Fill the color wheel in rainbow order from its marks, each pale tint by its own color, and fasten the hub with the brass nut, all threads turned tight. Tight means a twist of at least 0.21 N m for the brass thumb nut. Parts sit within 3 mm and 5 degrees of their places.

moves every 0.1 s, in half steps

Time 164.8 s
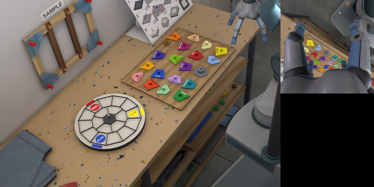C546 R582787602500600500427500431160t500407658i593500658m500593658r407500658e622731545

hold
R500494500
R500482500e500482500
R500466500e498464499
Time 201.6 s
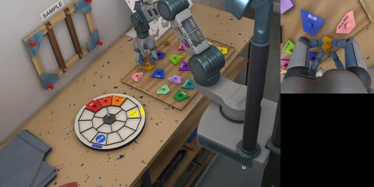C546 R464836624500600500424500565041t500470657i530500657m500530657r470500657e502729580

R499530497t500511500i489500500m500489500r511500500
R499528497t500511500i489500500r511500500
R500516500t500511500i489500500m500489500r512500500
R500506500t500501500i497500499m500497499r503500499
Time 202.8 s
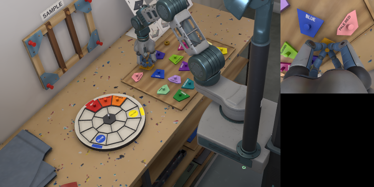C546 R464840624500600500424500565009t500486656i514500656m500514655r486500656e501731581

R499456497
R494448486500506500500
R489450469501512498500
R482462446501528498500
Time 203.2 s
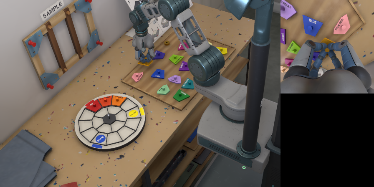C546 R463830621500600500427500568009t500486656i514500656m500514655r486500656e503726575

R473478426500546500500
R465490407500564500500
R461496393500576500500
R460500384498584499500
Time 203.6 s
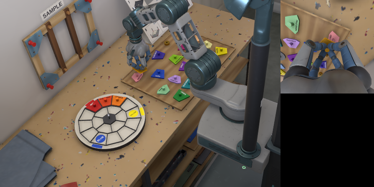C546 R456827602500600501462499593009t500486656i514500656m500514655r486500656e501721562

R460500384498586499500
R460500384500586500500
R459500386500584500500
R462500391500584500500
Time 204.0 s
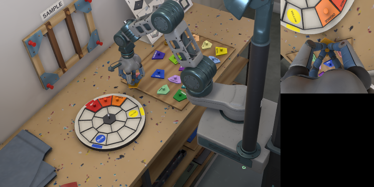C546 R447827577500600500523500597009t500486656i514500656m500514655r486500656e496719546

R465502400500582500500
R471512415498572499500
R477522436498558499500
R485528462500538500500
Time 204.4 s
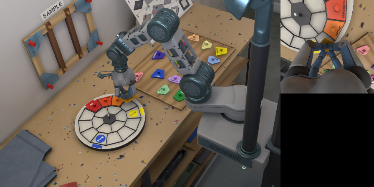C546 R441829561500600500565500576009t500486656i514500656m500514655r486500656e492719535

R494530479500520500500
R499526491500508500500
R498520499
R499512502
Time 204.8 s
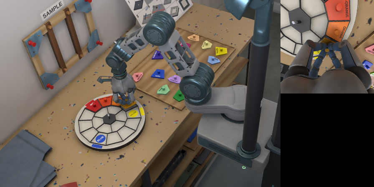C546 R440835557501600500575500566009t500486656i514500656m500514655r486500656e488721535

R500506500
hold
hold
hold
R502504501500502500500
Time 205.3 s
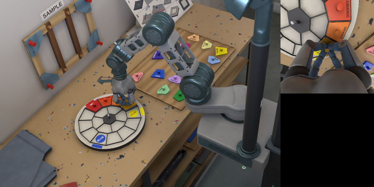C546 R440836556500600500575500566009t500486656i514500656m500514655r486500656e488722535

R501510503500506500500
R499514502
R500512500
R500510500
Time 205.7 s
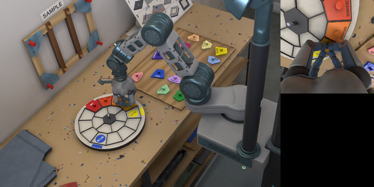C546 R440838557500600500577500564009t500486656i514500656m500514655r486500656e486723535

R500508500
R500506500
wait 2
R500502500t500502499i495500498m500495498r504500498
R500500500t500500499i499500500m500501500r499500500
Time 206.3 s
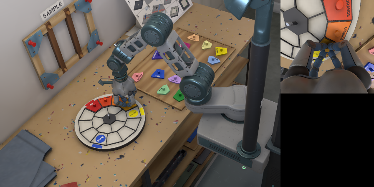C546 R440839557500600500577500564010t500486656i514500656m500514656r486500656e486723536

R500492500t500498500i502500500m500502500r498500500
R500480500t500496500i504500500m500504500r496500500
R502464501t500489500i512500500m500511500r489500500
R503454503t500487501i515500501m500513501r486500501
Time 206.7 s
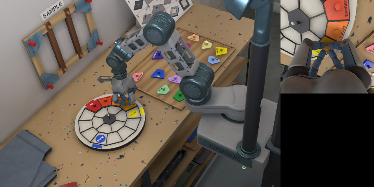C546 R440834557500600500577500564025t500477656i522500656m500522656r478500656e488721534

R515460511i511500501
R531474522t500495501i506500501m500506501r494500501
R553488536t500498501
R573496549500502500500
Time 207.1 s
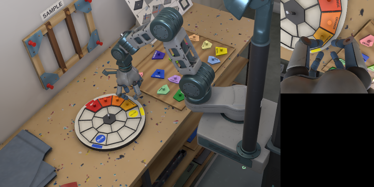C546 R446829561500600500577500564040t500470657i530500657m500529657r470500657e495718535

R591500563
R604500574500502500500
R611500578
R614500577500504500500
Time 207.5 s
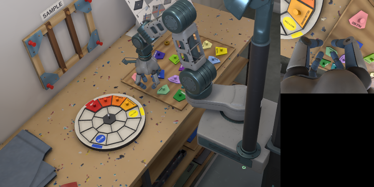C546 R470829578499600500578500563041t500470657i530500657m500530657r470500657e507714540

R614500577
R613500579
R613500579499502497500
R611500578499504497500
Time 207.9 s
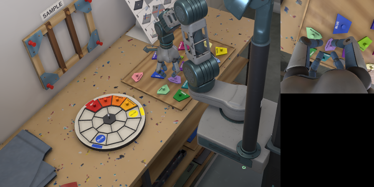C546 R492829592499600500579501561041t500470657i530500657m500530657r470500657e518713548

R611500578
R611500578
R613498579501504498500
R613498579
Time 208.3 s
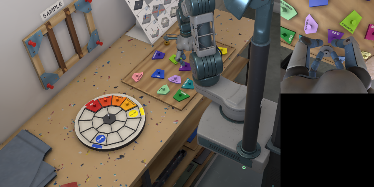C546 R519829611500600499580500559041t500470657i530500657m500530657r470500657e527713559

R614500577500504500500
R612502576
R611500578502502501500
R608500577503502499500
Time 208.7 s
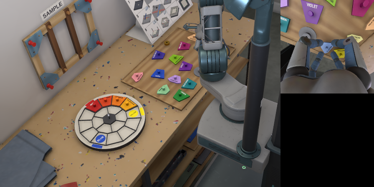C546 R542829627499600500581501558041t500470657i530500657m500530657r470500657e539715572

R598504567501504498500
R583512556
R560522542
R541528528
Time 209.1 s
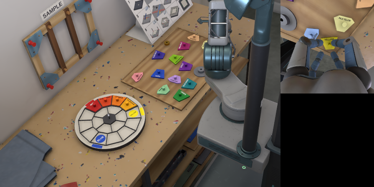C546 R558832638500600499582501557041t500470657i530500657m500530657r470500657e548719584

R520526515
R507522504502502501500
R500514500
R500508500
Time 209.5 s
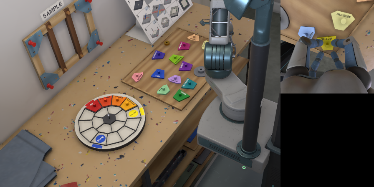C546 R560836639500600500583500556041t500470657i530500657m500530657r470500657e551721588

hold
R498500499
hold
hold
hold
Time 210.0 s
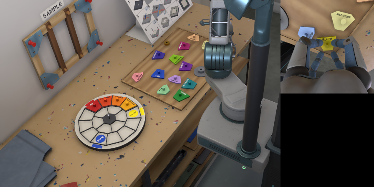C546 R560836639500600500583500556041t500470657i530500657m500530657r470500657e551722588

R500516500t500512500i489500500m500489500r511500500
R499530497
R499528497t500513500i489500500m500489500r512500500
R500516500t500506500i493500500m500495500r505500500
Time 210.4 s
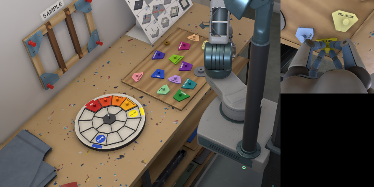C546 R560841639500600500583500556020t500481658i520500657m500520657r480500657e551723591

R500506500t500505500m500496500r505500500
Ri495500500m500495500r504500500
R500502500t500503498i496500498m500496498r504500498
Rt500506497i493500496m500492496r508500496
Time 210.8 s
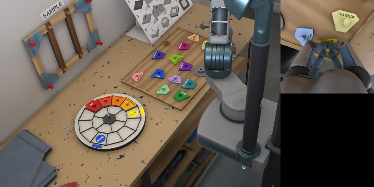C546 R560841639500600500583500556012t500486658i516500658m500516658r484500657e551724591

Rt500508496i489500494m500489494r511500494
R500498500i490500495r510500495
R500492500
R500484500
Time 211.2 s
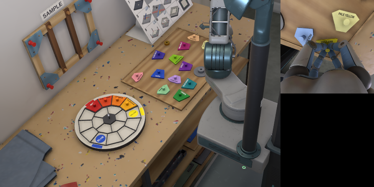C546 R560841639500600500583500556009t500487657i514500656m500515657r486500656e551723591

R500468500
R497454497500498500500
R487448489500494500500
R472452476500488500500
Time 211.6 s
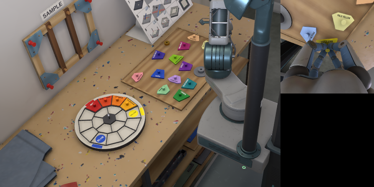C546 R559832638500600500582500558009t500487657i514500656m500515657r486500656e550720585

R452462461500470500500
R436476446500452500500
R418488429498432499500
R406496419498420499500
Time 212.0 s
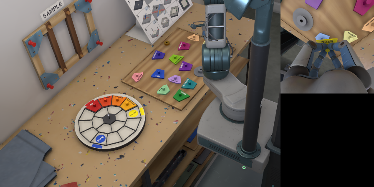C546 R546827627500600500558500581009t500487657i514500656m500515657r486500656e542715572

R399500415500414500500
R399500415500412500500
R399500415498410499500e478492438
R399500415498410499500
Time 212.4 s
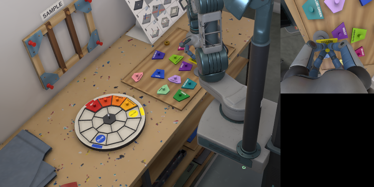C546 R524827609500600501497499600009t500487657i514500656m500515657r486500656e535712557

R399500415497412501500
R397500414497412501500e470498450
R397500414498412499500e458498449
R397500414500412500500e457500452
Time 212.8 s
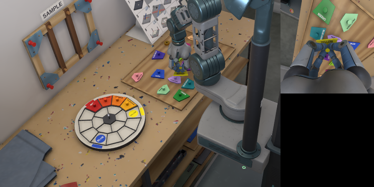C546 R503827591501600500437500578009t500487657i514500656m500515657r486500656e529712546

R397500414499412502500e465500464
R399500415497412501500
R399500415497412501500
R399500415500412500500
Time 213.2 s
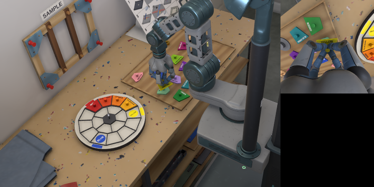C546 R481827573500600500403500523009t500487657i514500656m500515657r486500656e521712540

R399500415499412502500
R399500415499412502500
R404500421499412502500
R411502425499414502500
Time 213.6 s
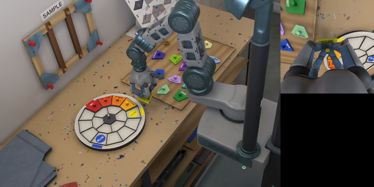C546 R460827555500600500409500459009t500487657i514500656m500515657r486500656e510713537

R425512438499426502500
R444522452500440500500
R465528472500462500500
R482530486499480502500
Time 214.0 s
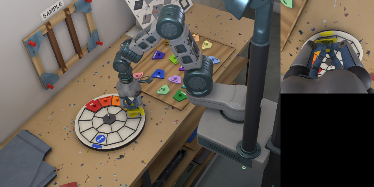C546 R447831544501600500436501424009t500487657i514500656m500515657r486500656e498716535

R493526496
R500520500499498502500
R502512501
R500506500
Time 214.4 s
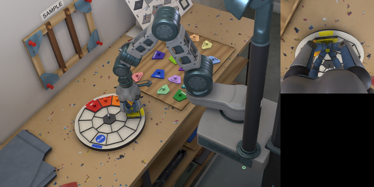C546 R446835544500600500438500421009t500487657i514500656m500515657r486500656e495718536

hold
hold
hold
R501504503
R501508503
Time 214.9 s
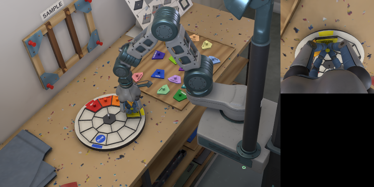C546 R446836544500600500438500421009t500487657i514500656m500515657r486500656e495718536

R501512503
R500512500
R500510500
R500510500
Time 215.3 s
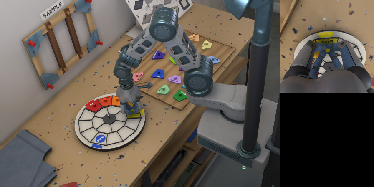C546 R446838544500600500438500421009t500487657i514500656m500515657r486500656e493719536

hold
hold
R502502501t500504498i493500497m500492496r506500497
R502498501t500501499i498500499m500497499r502500499
R500492500t500499500i501500500m500501500r499500500
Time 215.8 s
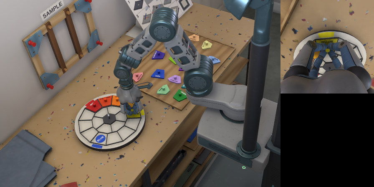C546 R447839544500600500438500421010t500487657i515500657m500515657r486500656e493719536

R500482500t500497500i503500500m500503500r497500500
R500466500t500495500i505500500m500505500r495500500
R503454505t500483500i516500500m500516500r484500500
R510460516500502500500i513500501m500514501r487500501
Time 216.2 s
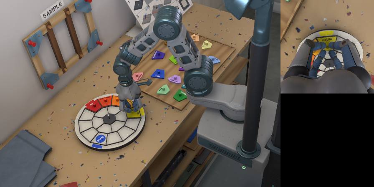C546 R447832544500600500438500421024t500479657i521500657m500522657r479500657e498716535

R519474531500504500500t500490501m500508501
R532488557501510498500m500502500
R546496578501516498500
R559500599498520499500r499500500
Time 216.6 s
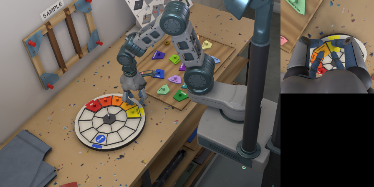C546 R453829555500600501433500426042t500469658i530500658m500530657r470500657e504715540

R567500612500524500500
R571500619500526500500
R573500620500526500500
R573500620500528500500
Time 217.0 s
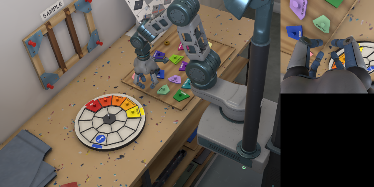C546 R468829580500600500421500439042t500469658i530500658m500530657r470500657e512714552

R572500622500528500500
R570500621501526498500
R571500619503526499500
R571500619502528501500
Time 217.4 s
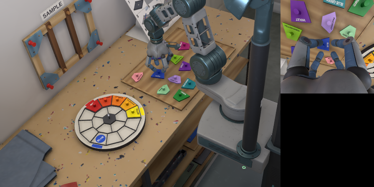C546 R483829605500600500410500456042t500469658i530500658m500530657r470500657e519716565

R569500617502528501500
R563506604500524500500
R551512588500522500500
R538520565502518501500
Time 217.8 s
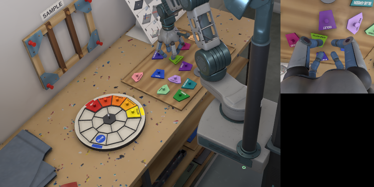C546 R495830626500600499404500471042t500469658i530500658m500530657r470500657e524720579

R526528542503512499500
R514528521503506499500
R504522508
R499514502500502500500
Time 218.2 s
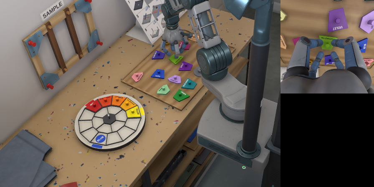C546 R500835634500600500402500479042t500469658i530500658m500530657r470500657e524723585

hold
R500502500
hold
hold
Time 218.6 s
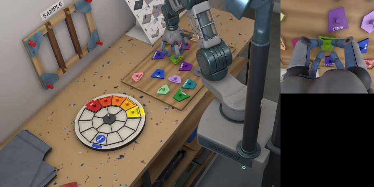C546 R500836634500600500402500480042t500469658i530500658m500530657r470500657e523723585

hold
R499516497t500513500i488500500m500489500r512500500
R501528498
R501528498t500513500i487500500m500488500r512500500
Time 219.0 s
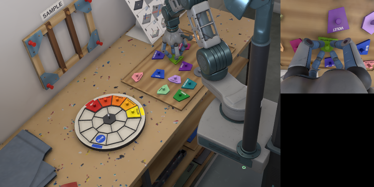C546 R500839633500600500402500480025t500479658i522500658m500523657r477500658e523724587

R501516498i494500500m500495500r506500500
R500506500t500504500i495500500m500495500r505500500
Rt500502499i498500499m500499499r502500499
Rt500505498i493500497m500494498r506500497
Rt500507496i489500494m500490495r510500494
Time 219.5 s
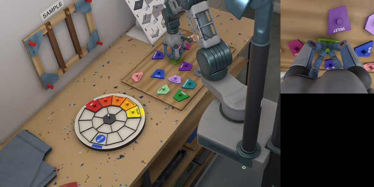C546 R500841634500600500402500480011t500487657i514500657m500516657r485500657e522725588

Rt500508496i488500494m500488494r512500494
hold
R500494500i490500495
R500484500r510500495
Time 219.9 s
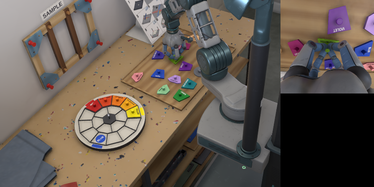C546 R500841633500600500402500480009t500487657i513500657m500515656r485500656e522725588

R501468498
R497454495
R492448485500498500500
R483450469
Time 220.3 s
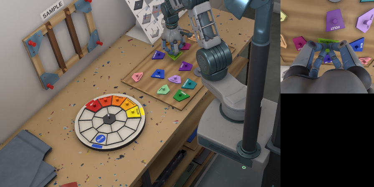C546 R499831631500600500402500479009t500487657i513500657m500515656r485500656e524721582

R471462447500496500500
R461476426500494500500
R452490407500490500500e480482433
R444496394498488499500
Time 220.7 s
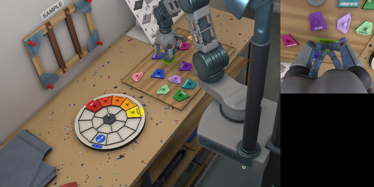C546 R490827615500600501404500474009t500487657i513500657m500515656r485500656e522717570

R440500386498488499500
R441500384500488500500
R441500384500488500500
R439500384498486499500
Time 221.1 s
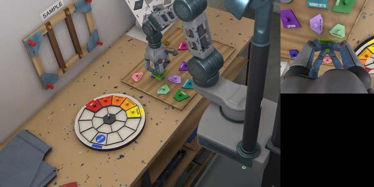C546 R477827590500600501406500465009t500487657i513500657m500515656r485500656e518714555

R440500386498486499500
R440500386498488499500
R441500384500488500500
R441500384500488500500
